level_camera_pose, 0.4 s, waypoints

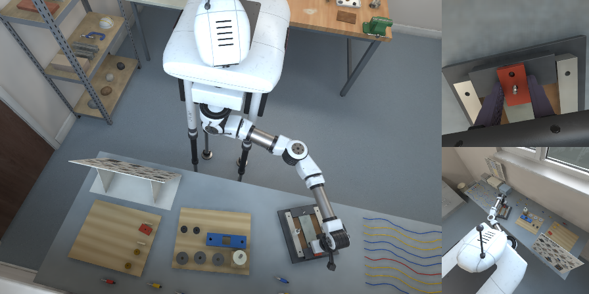R 456 1226 178, 0 100 0, -98 0 -19, 33. Base. Camera 1284, 3 87 49, 100 -3 0
R614806294500600500402500481033 B500500500

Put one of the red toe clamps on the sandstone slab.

R614807294500600500402500481068
